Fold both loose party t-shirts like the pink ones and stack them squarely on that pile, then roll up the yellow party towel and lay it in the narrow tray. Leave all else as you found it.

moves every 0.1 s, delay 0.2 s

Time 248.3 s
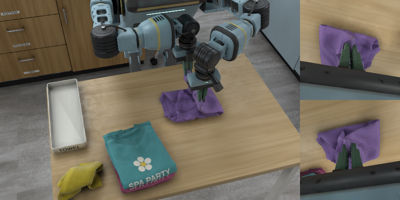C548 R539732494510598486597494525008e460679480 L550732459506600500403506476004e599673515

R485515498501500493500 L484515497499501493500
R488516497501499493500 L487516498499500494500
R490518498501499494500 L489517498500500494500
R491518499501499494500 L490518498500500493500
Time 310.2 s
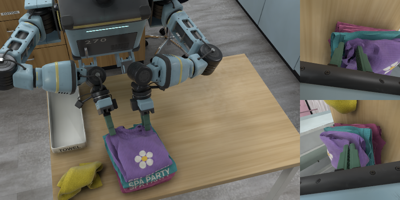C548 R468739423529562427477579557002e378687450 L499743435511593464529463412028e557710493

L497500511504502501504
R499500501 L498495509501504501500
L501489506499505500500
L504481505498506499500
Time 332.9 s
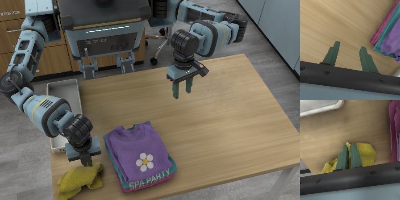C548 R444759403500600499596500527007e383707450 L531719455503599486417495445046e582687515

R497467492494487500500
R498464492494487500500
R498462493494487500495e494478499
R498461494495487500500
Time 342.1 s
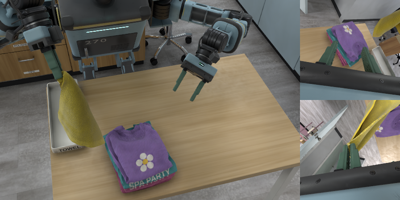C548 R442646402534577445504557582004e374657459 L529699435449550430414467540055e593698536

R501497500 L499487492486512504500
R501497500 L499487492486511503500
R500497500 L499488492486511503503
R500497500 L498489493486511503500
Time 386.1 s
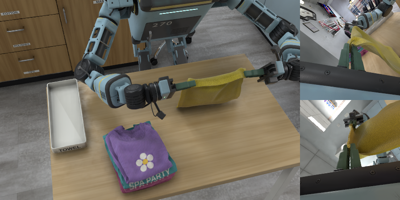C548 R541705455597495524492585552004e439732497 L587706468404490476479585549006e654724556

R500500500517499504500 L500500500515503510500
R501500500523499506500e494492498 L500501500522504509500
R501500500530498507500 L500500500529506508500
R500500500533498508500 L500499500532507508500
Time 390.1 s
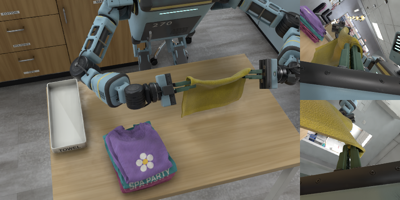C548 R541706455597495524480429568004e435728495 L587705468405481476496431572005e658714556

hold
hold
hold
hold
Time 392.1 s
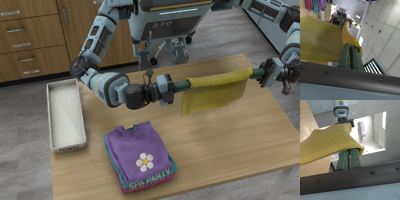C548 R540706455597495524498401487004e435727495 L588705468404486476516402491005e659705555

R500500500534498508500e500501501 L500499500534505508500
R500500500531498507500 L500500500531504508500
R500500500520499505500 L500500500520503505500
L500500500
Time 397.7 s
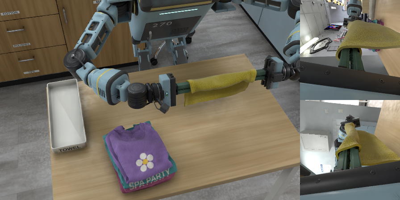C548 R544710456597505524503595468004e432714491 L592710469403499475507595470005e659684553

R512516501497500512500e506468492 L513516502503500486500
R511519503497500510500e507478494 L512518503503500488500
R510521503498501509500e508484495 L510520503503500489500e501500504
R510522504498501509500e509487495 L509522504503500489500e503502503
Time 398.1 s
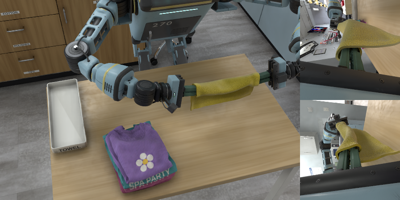C548 R549716457595520524489593465004e434703488 L597716469405517476524594474005e659679554

R510521505498500508500e509487496 L509521505503500490500
R505518507499500507500e506489497 L505518507502500492500
R501514509499500505500e501492499 L501514509501500494500
R499512511499500504500e499493500 L498512510501500496500
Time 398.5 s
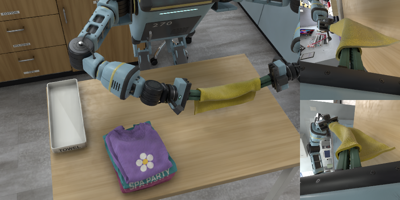C548 R553725459592532523478590463004e437697486 L601725471408532477537590478005e659679555

R498512511499500504500e498492501 L498511510501500496500e504506508
R498512510499500504500e497492501 L499512510501500496500
R499513510499500504500e500493500 L499513511501500496500
R498513511499500504500e500493500 L498514511501500496500
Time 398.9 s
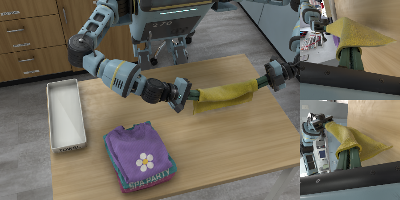C548 R553731463590538522472588462004e437694486 L600731476410538477543588479005e661679558

R497514512499500504500 L497515512501500496500
R497517512499500503500 L497516512501500497500
R497516512499500503500 L497515512500500497500
R497516512499500503500 L497516512501500497500
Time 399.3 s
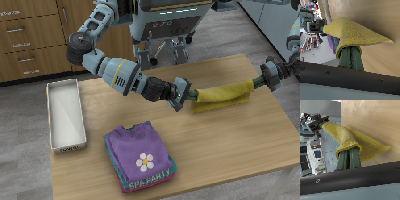C548 R552738469587544522467586460004e436692487 L599738481413544478548586481005e662680561

R497515511499500503500 L497516511501500497500
R497515511499500503500 L497515511501501497500
R497514510 L497514511
R498513510500500502500 L498513510500500498500e505510508
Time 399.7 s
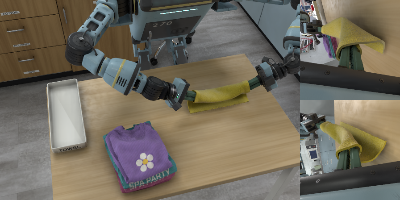C548 R551744473586547521464584459004e436692487 L598744486414547479551584481005e663681563

R498513510500500502500 L498513510e504510508
R498512511500500502500 L498512510501500498500
R497512510 L497512510501500498500
R498507506499500501500 L498507506
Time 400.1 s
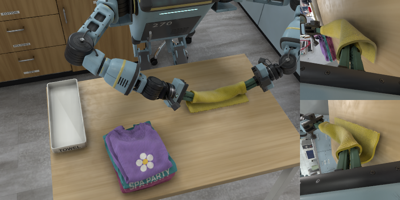C548 R550750478584549521462583459004e435693487 L596750491415549479553583482005e665685565

hold
hold
hold
R500500500 L500500500500500500510
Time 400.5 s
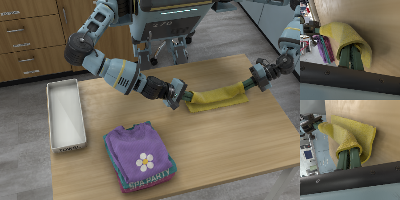C548 R549752480584550521461582458004e435693487 L596752492416550479554582482005e665685566

L500500500500500500504
L500500500500500500504
hold
hold
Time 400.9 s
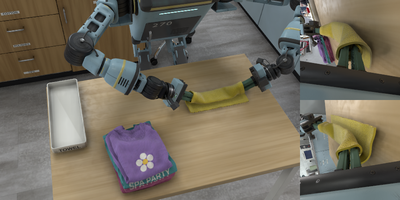C548 R549752480584550521461582458004e435693487 L596752492416550479553583482008e665685566

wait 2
L502499500
L504498501
L506497502
L507496502
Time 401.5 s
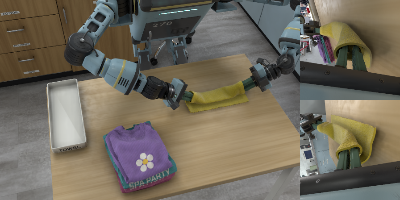C548 R549752480584550521461582458004e435693487 L596752492416550479553583482012e665685566

L508496502
L508497502
L509497502
L510497502
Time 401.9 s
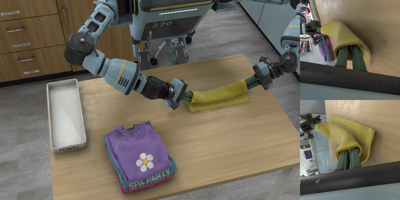C548 R549752480584550521461582458004e435693487 L600750493416550479553583482012e666685569

L510497502e504504509
L510497502e504505509
L510497503e503502509
L510496503e502500507
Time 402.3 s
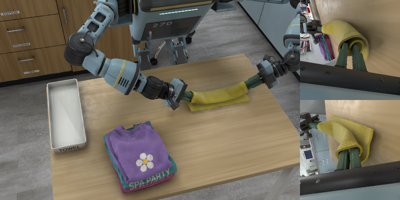C548 R549752480584550521461582458004e435693487 L604749494416550479554582482012e667686572

L510495502
L509495502
L505497501
L502499500
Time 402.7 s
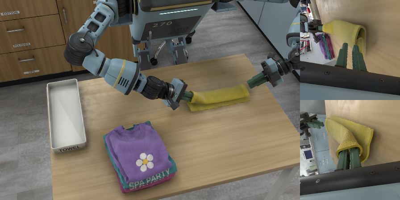C548 R549752480584550521461582458004e435693487 L608747495416550479553583482012e668686574

hold
hold
Re500499500 L500500500481511495505e502510505
L500500500461522491510
L500500501455527489500
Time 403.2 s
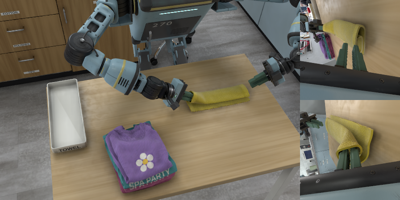C548 R549752480584550521461582458004e435693487 L609746496416550479553583482012e668686575

L500500500454527489505
L500500499454527489500
L500500500454527489505
L500500500454527489500
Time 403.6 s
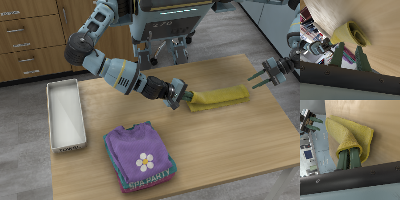C548 R549752480584550521461582458004e435693487 L609746496416550479545543422027e669691578

L500500500454526489505e500505501
L500500500454526489500
L499500500457526488500
L495501500473521487500
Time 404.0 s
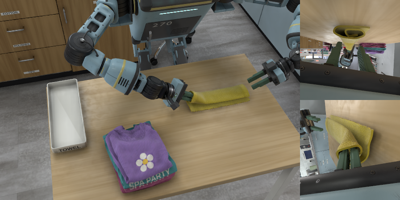C548 R549752480584550521461582458004e435693487 L609746496416550479509475404037e669695579

L491501499489515486504
L488501499496511485500
L488502499498510484500
L489502499498510484500
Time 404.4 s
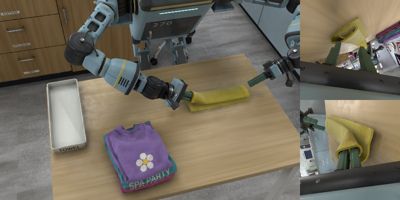C548 R549752480584550521461582458004e435693487 L607747495420557484472440425041e669695577

L488502498498510484504e493485478
L488502498498510485500e492484478
L489501498498510485500
L490501499498511484500
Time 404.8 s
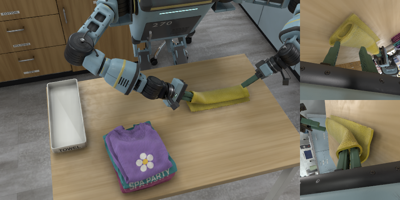C548 R549752480584550521461582458004e435693487 L601748495436577494444448435045e665688566

L490501499498511484504
L490501498497510485500
L492502498497510485500
L494501498498510484500
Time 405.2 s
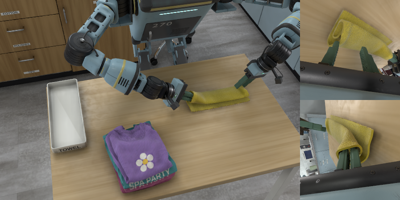C548 R549752480584550521461582458004e435693487 L597748494453588500426460445049e662683559

L494500498498511484505
L496501499498511485500
L498501499497510485500
L500501499497510485500
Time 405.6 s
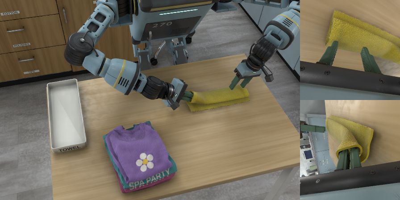C548 R549752480584550521461582458004e435693487 L594748493477597502410480461054e654676548

L501501499498510485500e484486485
L501505499499506491500
L500509500
L501514501500500500500
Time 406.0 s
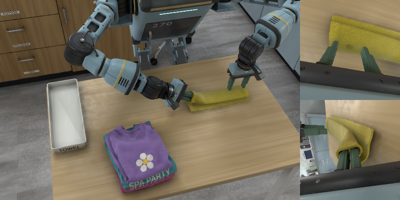C548 R549752480584550521461582458004e435693487 L594749493497600501403498474054e649672543

L500514500
L499509500
hold
L500500500
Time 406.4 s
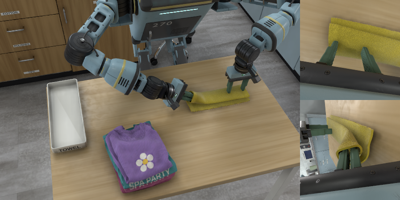C548 R549752480584550521461582458004e435693487 L594754493500600500403500476054e648673541

hold
L500501500
L500502500
L500504500
L500506500
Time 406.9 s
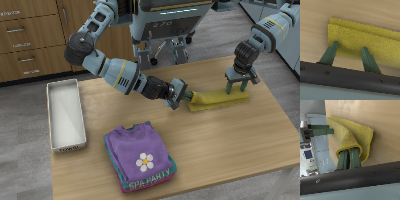C548 R549752480584550521461582458004e435693487 L594755492500600500403500476054e648674541

L500506500
hold
hold
R500501500500500500510
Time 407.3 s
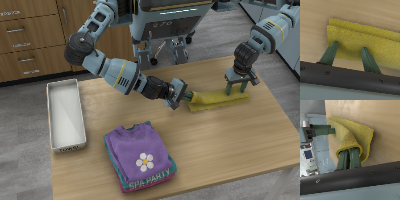C548 R549752480584550521461582458004e435693487 L594756492500600500403500476054e648675541

R500501500500500500504
hold
hold
R500500500500500500505
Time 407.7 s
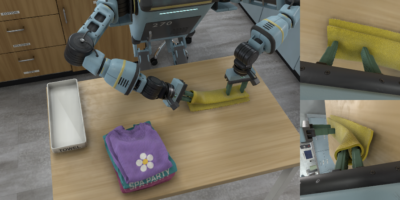C548 R549752480584550521461582458007e435693487 L594756492500600500403500476054e648675541

hold
hold
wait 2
R498499499
R497498499
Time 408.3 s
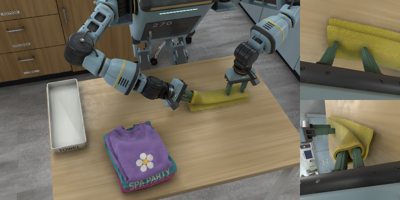C548 R549752480584550521461582458012e435693487 L594756492500600500403500476054e648675541

R495496498
R493496498
R492496498
R492497498
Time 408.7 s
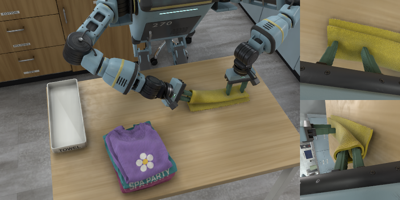C548 R547751479584550521461582458012e434692487 L594756492500600500403500476054e648675541

R491497498
R490497497
R490497497
R490497497
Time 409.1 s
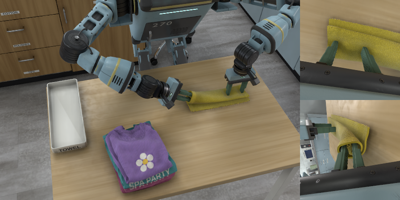C548 R543749478584550521461582458012e430691489 L594756492500600500403500476054e648675541

R490497497
R490496497
R490495497
R491494498
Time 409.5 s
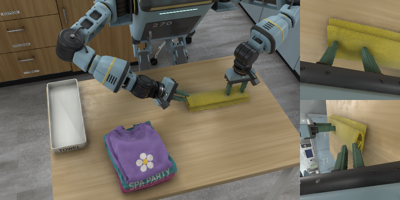C548 R539748477584550520461582458012e427691491 L594756492500600500403500476054e648675541

R495496499
hold
hold
L500494501
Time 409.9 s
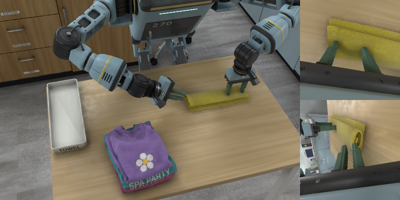C548 R536746477584550520461582458012e424690492 L594756492500600500403500476054e648675541

L499486501501500500514e499491502
L493488501e496490499
L486494500500500500519
L478499499
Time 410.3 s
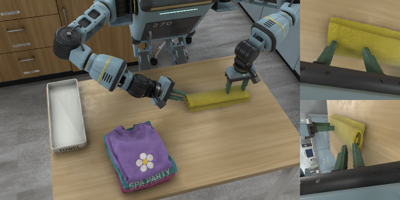C548 R536746476584550521461582458012e424690492 L594753493500600500403500476068e648673541

L471499498500500500512
L467499499
L468499499500500500512
L475500499
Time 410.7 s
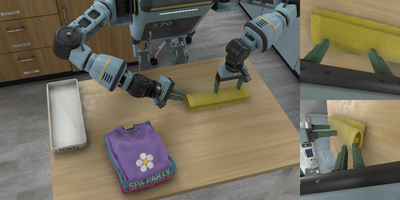C548 R536746476584550521461582458012e424690492 L583752492500600500403500476092e643671536

L483501500
L491504501
L497508501
L500510501
